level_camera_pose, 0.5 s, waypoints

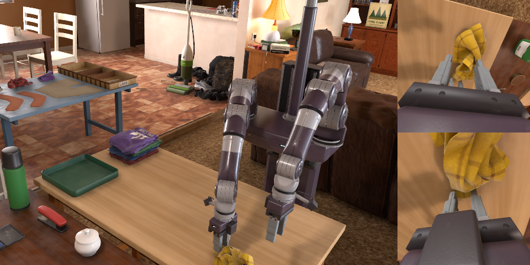R 119 884 1045, 0 100 1, -68 0 -73, 30. L 271 748 946, -8 99 -11, -60 -14 -78, 47. Base. Camera 1711, 2 40 91, 100 -5 0
R530721511500600501432500427030 L568687487492599489440486422047 B500500500

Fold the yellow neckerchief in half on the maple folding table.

R529724511500600500430500428030
